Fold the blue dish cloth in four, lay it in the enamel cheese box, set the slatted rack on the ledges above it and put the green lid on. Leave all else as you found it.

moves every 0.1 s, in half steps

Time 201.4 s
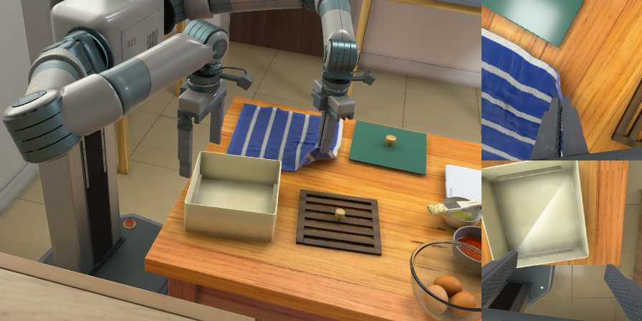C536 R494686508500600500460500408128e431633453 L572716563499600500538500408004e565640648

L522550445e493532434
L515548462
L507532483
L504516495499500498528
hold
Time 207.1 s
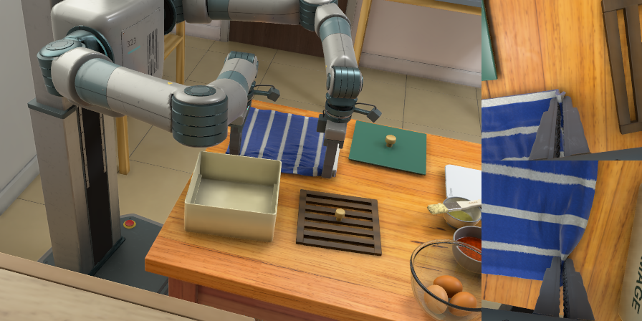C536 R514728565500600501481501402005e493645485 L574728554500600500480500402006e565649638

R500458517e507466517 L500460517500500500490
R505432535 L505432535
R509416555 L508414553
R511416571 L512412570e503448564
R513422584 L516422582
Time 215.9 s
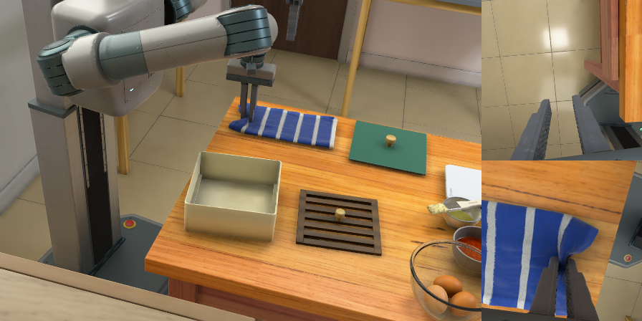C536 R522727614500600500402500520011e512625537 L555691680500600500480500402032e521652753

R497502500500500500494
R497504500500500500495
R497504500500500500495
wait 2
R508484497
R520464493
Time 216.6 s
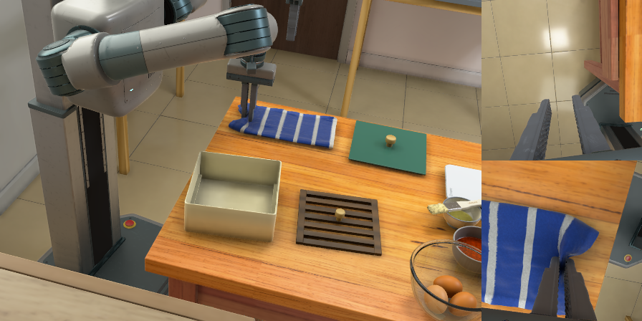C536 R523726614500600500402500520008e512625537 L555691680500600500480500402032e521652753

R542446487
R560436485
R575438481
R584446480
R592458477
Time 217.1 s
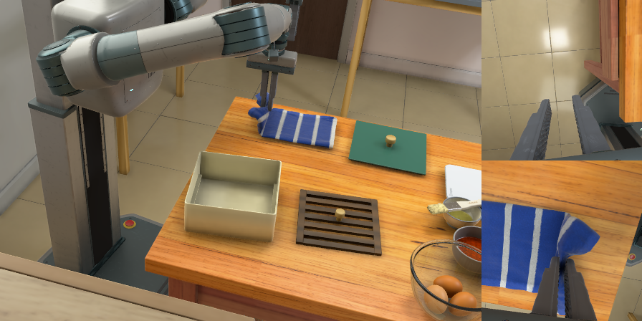C536 R537714611500600500402500520008e511623534 L555691680500600500480500402032e521652753

R596470476
R599482477
R599492477
R599506477
R599518477
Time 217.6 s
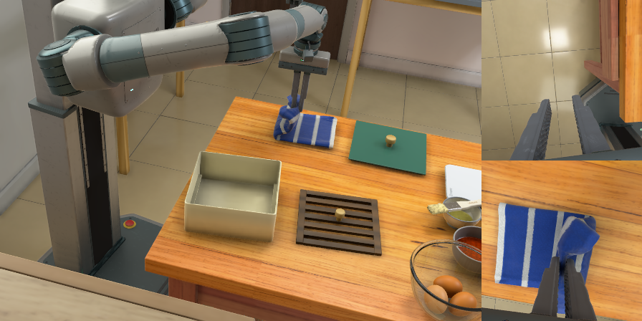C536 R558712607499600500402499520008e513628535 L555691680500600500480500402032e521652753

R592534477e520546532
R585546479
R565550484
R545548488
R523532494
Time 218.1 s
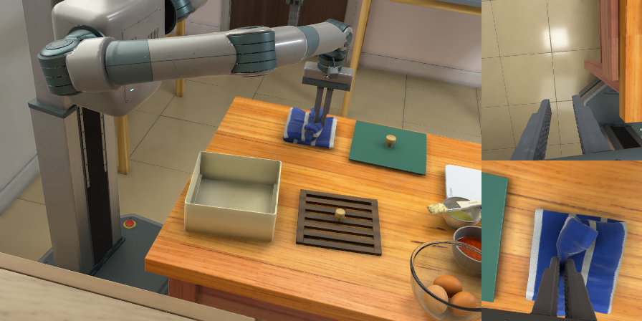C536 R573722603499600500402499520008e517638541 L555691680500600500480500402032e521652753

R509516496500500497523
hold
hold
hold
R500496497
R515490494
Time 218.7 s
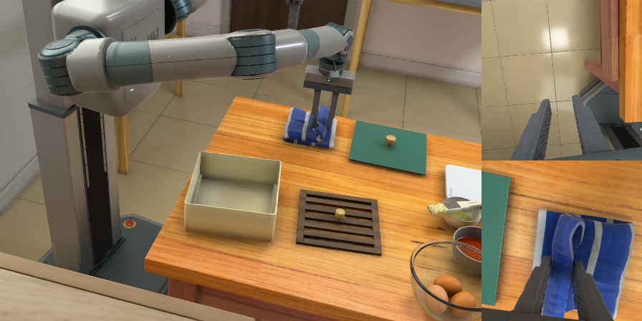C536 R574723603500600500402500520031e517639541 L555691680500600500480500402032e521652753

R533480491
R545466491
R545454491500500500519
R517448496
R484450502500500500540
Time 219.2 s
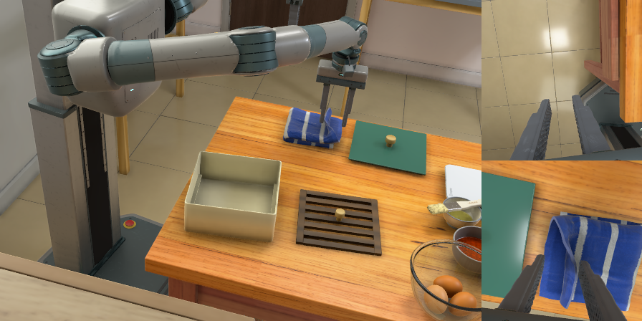C536 R582717601500600500402500521050e518639546 L555691680500600500480500402032e521652753

R444466510500500500533
R422486514500500500519
R422508514
R436522513
R461520508
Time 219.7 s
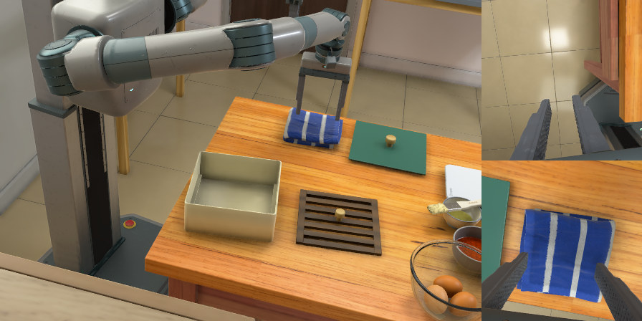C536 R570714604500600500402500520098e515633539 L555691680500600500480500402032e521652753

hold
hold
hold
hold
R503512500
R508528501500502500500
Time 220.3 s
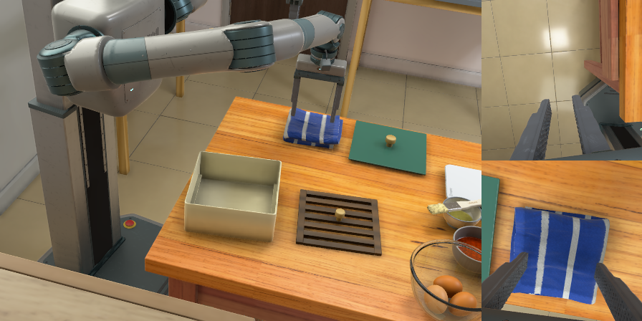C536 R568716604500600500402500520098e515634539 L555691680500600500480500402032e521652753

R508540501
R504540499
R500536500
R497530500
R497520500
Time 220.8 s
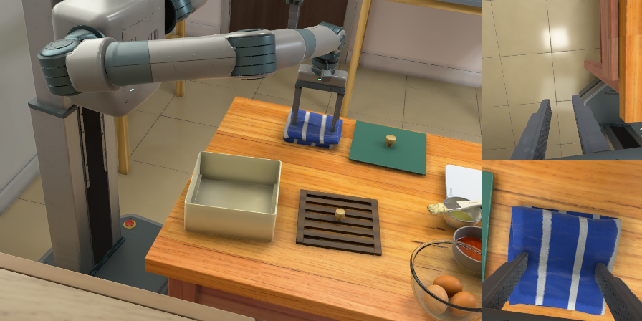C536 R569724605500600500402500521098e517639540 L555691680500600500480500402032e521652753

R497510500502500499490
R497504500502500499490
R498502501500500500490
R498502501500500500490
R498502501500500500490
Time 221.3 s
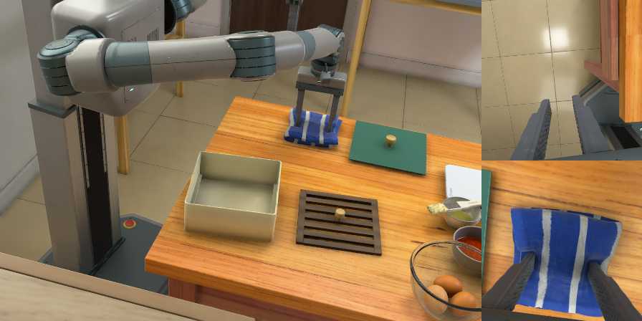C536 R569725605500600500402500521079e517640540 L555691680500600500480500402032e521652753

R497502500500500500490
R497502500500500500490
R497502500500500500490
R497502500500500500490
R497502500500500500490
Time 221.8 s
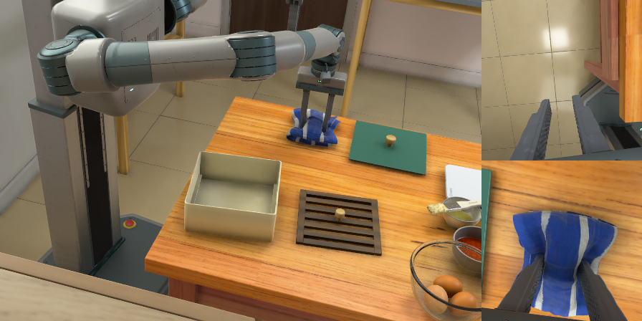C536 R570725605500600500402500521051e517640540 L555691680500600500480500402032e521652753

R496502498500500500490
R496502498500500500490
R496502498500500500490
R497502500500500500490
R497502500500500500490
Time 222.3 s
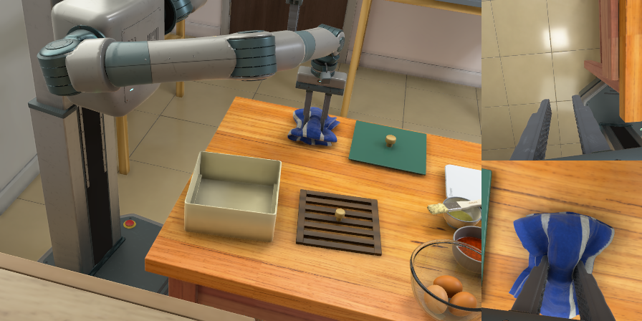C536 R569725605500600500402500521034e517640540 L555691680500600500480500402032e521652753

R497502500500500500490
R496502498500500500490
R496502498500500500490
R496502498500500500490
R497502500500500500490
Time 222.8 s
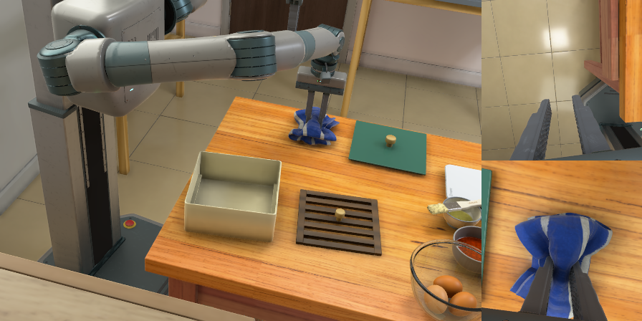C536 R569725605500600500402500521023e517640540 L555691680500600500480500402032e521652753

R497502500500500500490
R497502500500500500490
R496502498500500500490
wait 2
R497478500
R497450500
R499412498e487450506
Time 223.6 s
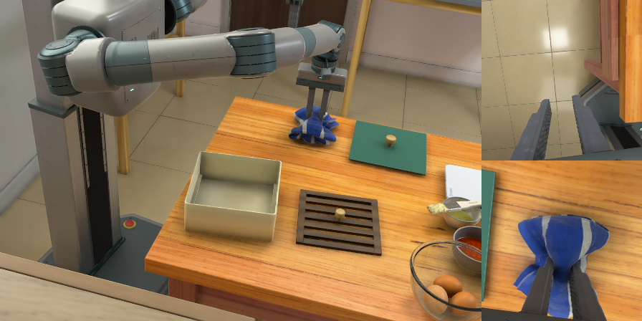C536 R570721605500600500402500521022e517638540 L555691680500600500480500402032e521652753

R494384495
R481374477
R468384454
R449412424500498500500
R435442401
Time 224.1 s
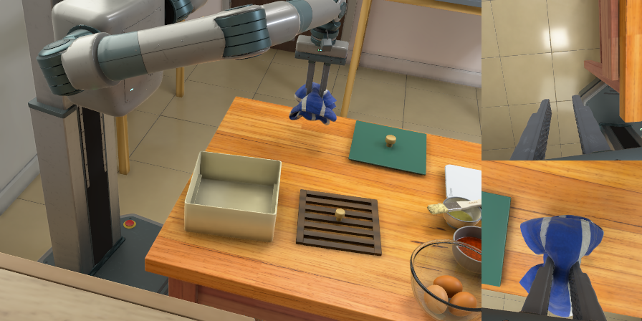C536 R564699597501600500402501520022e511624533 L555691680500600500480500402032e521652753

R426462388501496502500
R424472385501496502500
R421476384500496503500e438476387
R421478384498496501500
R421478384498496501500
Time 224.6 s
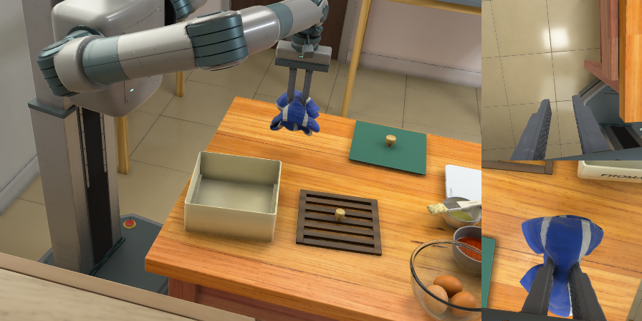C536 R550693573501600500402501518022e499617508 L555691680500600500480500402032e521652753

R421482384
R421486382500496503500
R421492382500496503500e416502398
R421496382500494503500e411506401
R420498383e404510406
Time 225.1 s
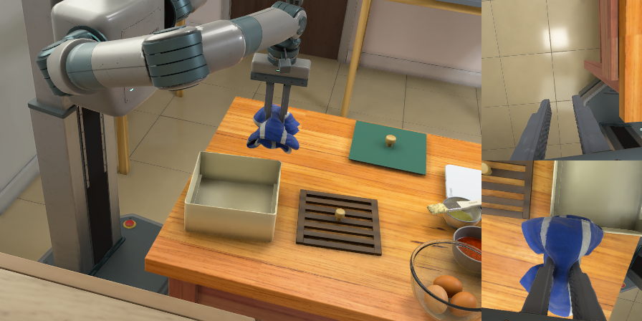C536 R534691549500600500401500515021e482616485 L555691680500600500480500402032e521652753

R420500383498496501500e402518410
R420500383500496500500e396522414
R423502383500494500500e394526418
R425508387e395530427
R434510402498496501500
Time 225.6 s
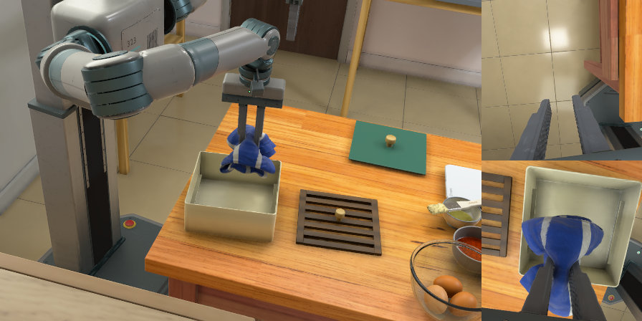C536 R519692525501600501401501512021e459621467 L555691680500600500480500402032e521652753

R446510423
R467506453
hold
hold
R497498500500498500500
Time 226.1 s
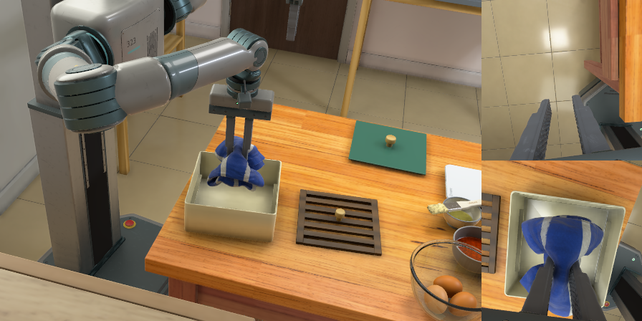C536 R514694517500600500401500512021e450624461 L555691680500600500480500402032e521652753

hold
hold
hold
hold
hold
hold
hold
R497498500500498500500
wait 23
R500520500
R504544499
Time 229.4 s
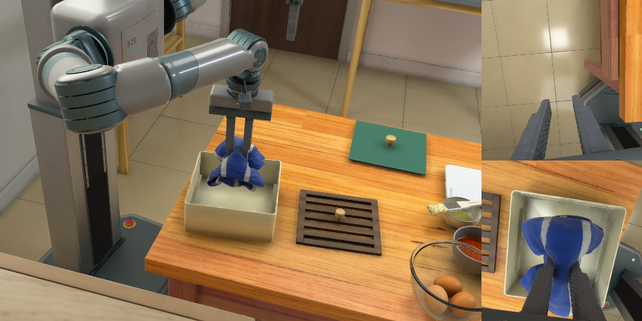C536 R514695517500600500401500511021e450625461 L555691680500600500480500402032e521652753

R506570498
R508582497e521538495
R508588497e521540495
R508588497e522540497
R500574500
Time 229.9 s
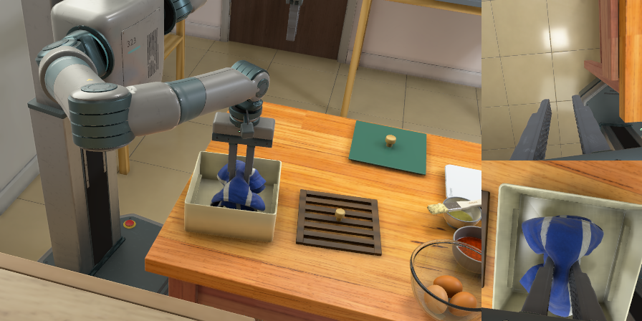C536 R516712517500600500401500511021e453632460 L555691680500600500480500402032e521652753

R493560500
R487544502
R486536500
R488534501
R491532501
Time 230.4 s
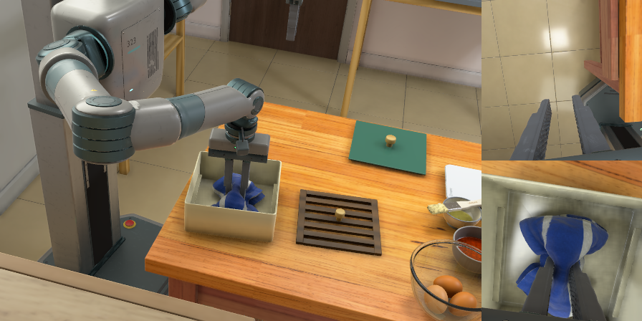C536 R514722517500600500401500511021e454638458 L555691680500600500480500402032e521652753

R496522501
R497510500500500500510
R497504500500500500508
hold
hold
R497502500500500500511
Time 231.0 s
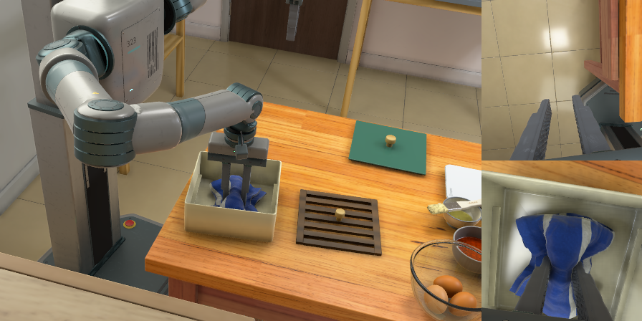C536 R514724517500600500401500511030e455639458 L555691680500600500480500402032e521652753

hold
hold
R497502500500500500497
hold
hold
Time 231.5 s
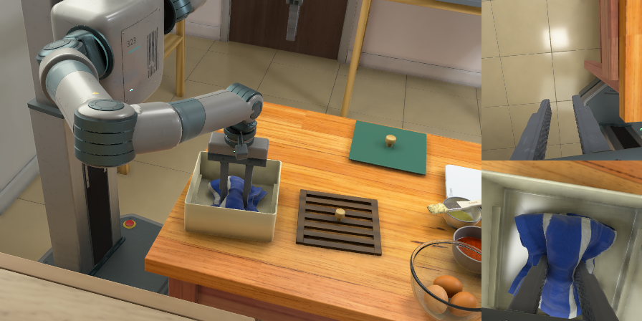C536 R514724517500600500401500511039e455639458 L555691680500600500480500402032e521652753

R497502500500500500513
hold
hold
hold
R497502500500500500512
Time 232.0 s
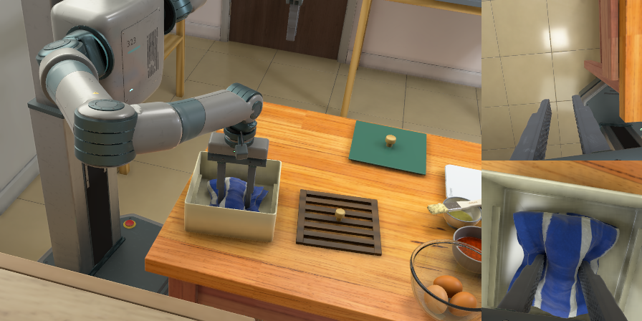C536 R514724517500600500401500511063e455639458 L555691680500600500480500402032e521652753

hold
R497502500500500500512
hold
R497504500503500500511
hold
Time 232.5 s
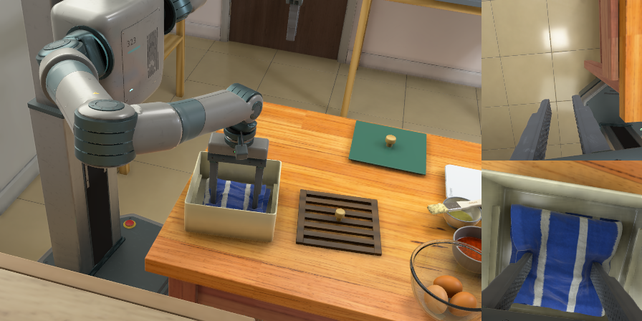C536 R514724517500600500401500511086e455639458 L555691680500600500480500402032e521652753

R499504498500500500512
R497504500500500500500
hold
hold
R496500498
R496486498
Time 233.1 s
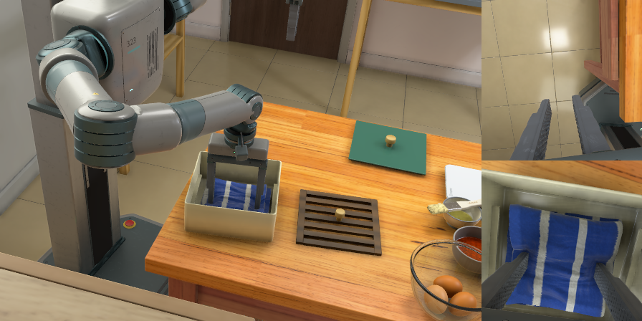C536 R514724517500600500401500511097e455640458 L555691680500600500480500402032e521652753

R497468500
R497450500e493472505
R499436498e493462507
R497412500
R497394500
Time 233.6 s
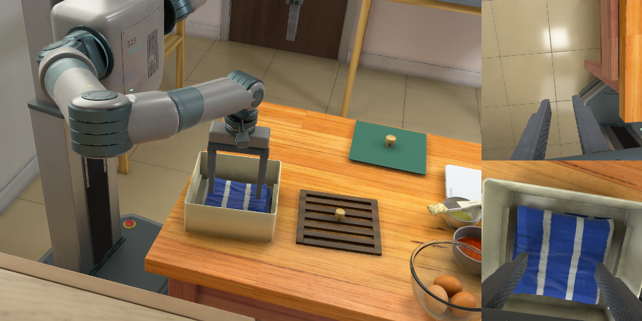C536 R514714517500600500401500511098e453634459 L555691680500600500480500402032e521652753

R497392500
R497406500
R497438500
R497468500
hold
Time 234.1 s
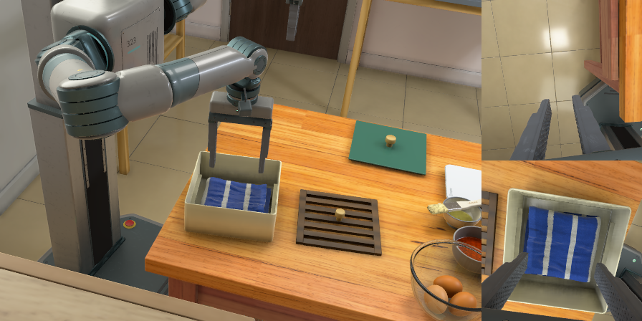C536 R514697517500600500401500511098e450627460 L555691680500600500480500402032e521652753

hold
hold
R522500497500510500494e519496509
R549502493500518500483e537494518
R585506489500530500500e560494529
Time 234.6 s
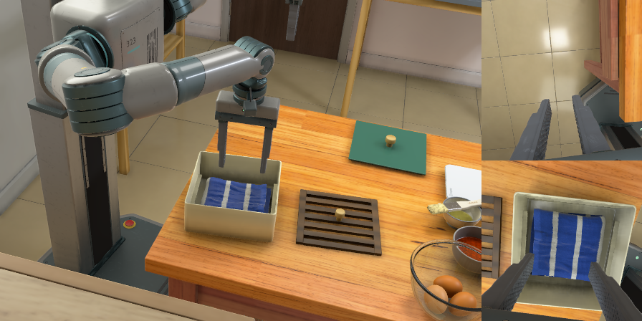C536 R519697516500600500401500517081e452626461 L555691680500600500480500402032e521652753

R610508486500538500489
R626510485499544498500
R631508484499548498491
R631510484499548498500
R629514482499548498495e592510558
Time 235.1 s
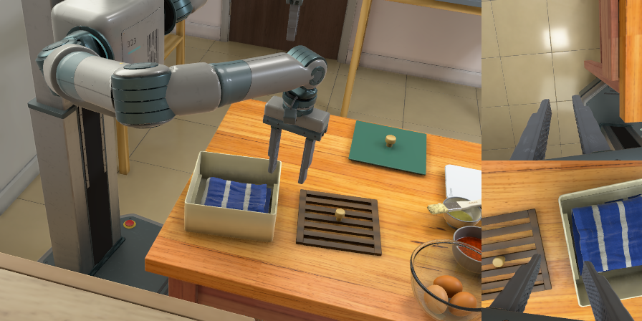C536 R545699514499600501412499547056e469627470 L555691680500600500480500402032e521652753

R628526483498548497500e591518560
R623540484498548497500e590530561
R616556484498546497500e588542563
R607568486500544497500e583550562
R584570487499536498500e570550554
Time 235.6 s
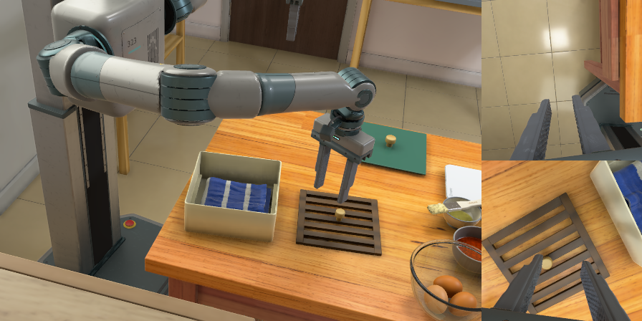C536 R570710511499600501432499573056e488633483 L555691680500600500480500402032e521652753

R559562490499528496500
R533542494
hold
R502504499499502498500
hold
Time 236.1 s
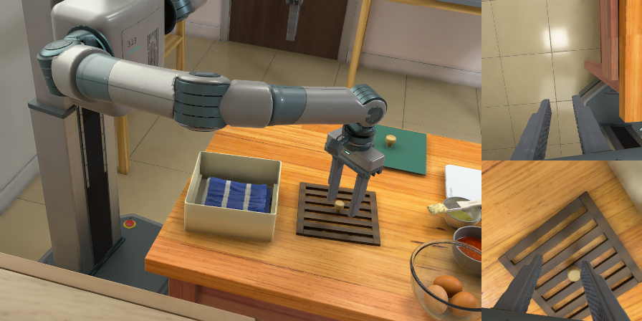C536 R576716510500600500439500579056e493638487 L555691680500600500480500402032e521652753

hold
hold
hold
R498496514
R500492532
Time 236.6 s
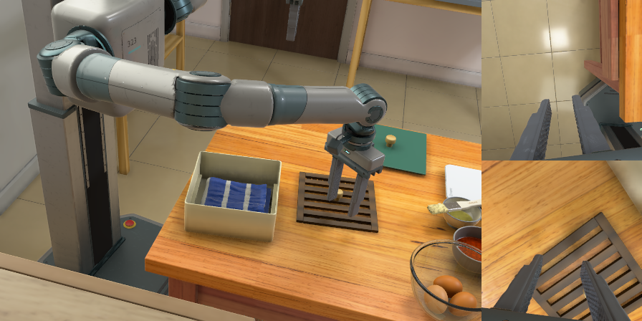C536 R576716511500600500439500579056e494638488 L555691680500600500480500402032e521652753

R501488558500498500500
R503488571
R502496565
R502506548
R498510526
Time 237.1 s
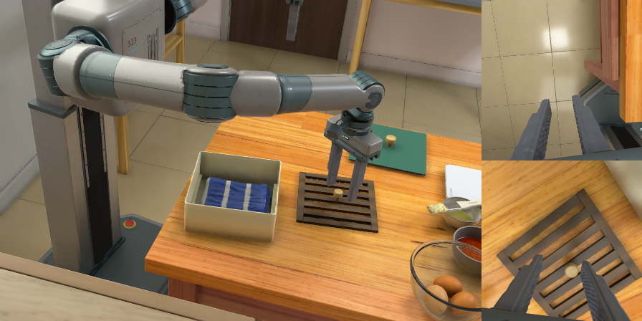C536 R577716523500600500438500579056e497637493 L555691680500600500480500402032e521652753

hold
hold
hold
hold
R499506513
R500514524
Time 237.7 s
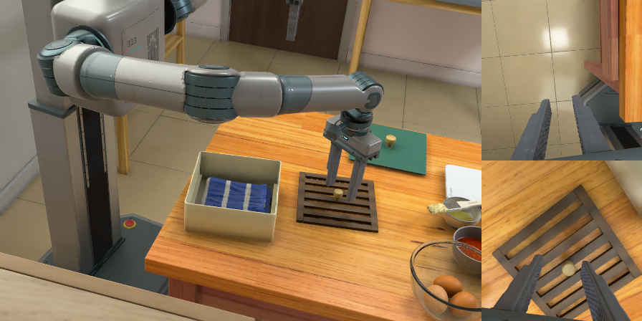C536 R577717525500600500438500579056e498637493 L555691680500600500480500402032e521652753

R501526529
R499536523
R498540511502500499500
R496536505
R496522501
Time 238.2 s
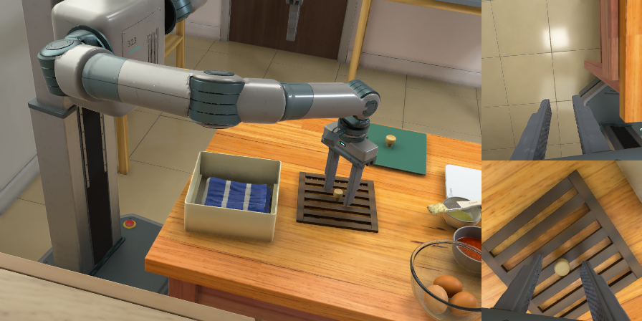C536 R577724529500600500438500579056e500641495 L555691680500600500480500402032e521652753

hold
R497502500
R497500500500500500460
R499500498500500500460
R496498498500500500460
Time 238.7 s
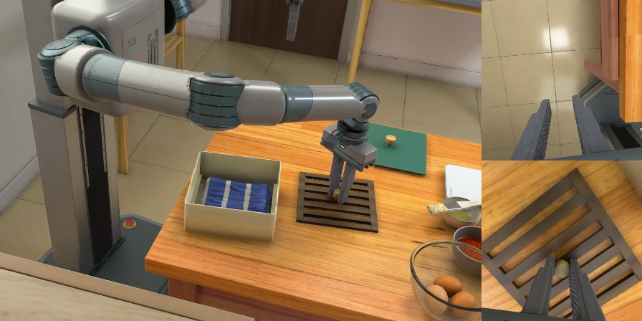C536 R577725529500600500438500579021e500642494 L555691680500600500480500402032e521652753

R497498500500500500479
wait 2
R497472500
R497444500
R499404498
R493380497
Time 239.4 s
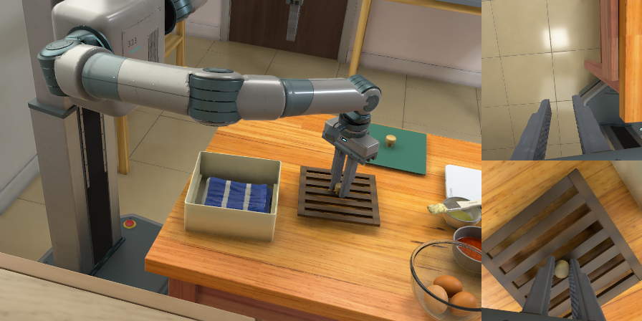C536 R577719529500600500438500579021e499639495 L555691680500600500480500402032e521652753

R481370494e481432504
R460380489e465430488
R425414480
R393452473
R371482466
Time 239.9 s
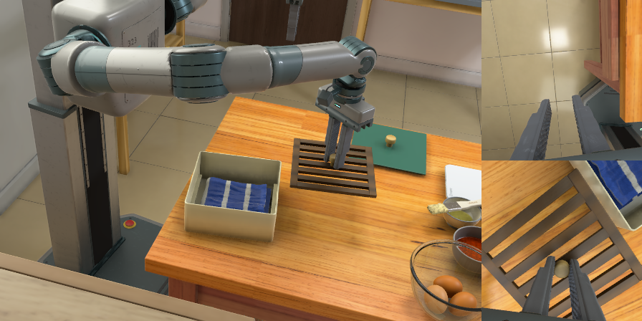C536 R567698526500600500438500579021e490625489 L555691680500600500480499402032e521652753

R361496463
R360502464501498502500
R361510466e398494425
R363514465
R365516465
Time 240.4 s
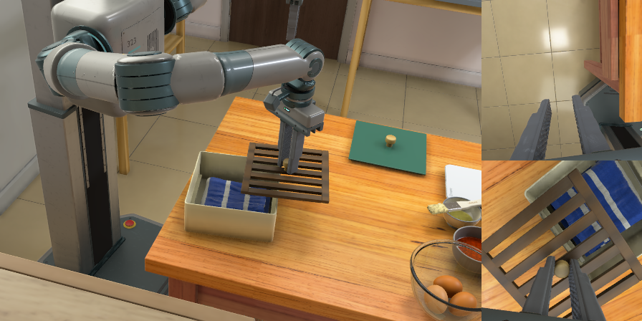C536 R540698518501600500438500578021e468622471 L555691680500600500480500402032e521652753

R383512470
R406510478
R441506485
hold
hold
